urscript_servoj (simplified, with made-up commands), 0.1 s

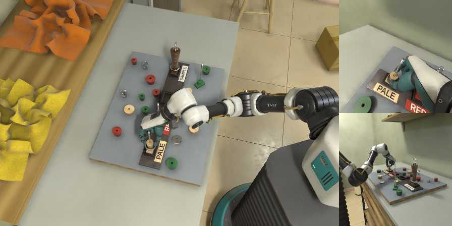R joints 14 36 118 31 -82 49, 507 -338 88, 16 34 -93, 90 -43 0, 11, tips 15 30 125, 16 67 125, 6 44 63, -10 43 56, -22 42 51. Torso joints 317. Base. Camera 588 179 1162, -15 -49 -86, -96 28 0
servoj([0.2386, 0.6364, 2.0646, 0.5447, -1.4288, 0.8596])
rq_move(226)
set_thumb([0.015, 0.030, 0.125])
set_index([0.016, 0.067, 0.125])
set_middle([0.006, 0.044, 0.063])
set_ring([-0.010, 0.043, 0.056])
set_little([-0.022, 0.042, 0.051])
set_torso([0.317])
set_base([0.000, 0.000, 0.0000])

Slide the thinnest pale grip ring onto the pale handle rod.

servoj([0.2380, 0.6361, 2.0641, 0.5430, -1.4282, 0.8594])
rq_move(204)
set_thumb([0.015, 0.023, 0.125])
set_index([0.016, 0.073, 0.125])
set_middle([0.006, 0.043, 0.068])
set_ring([-0.010, 0.041, 0.059])
set_little([-0.022, 0.040, 0.055])
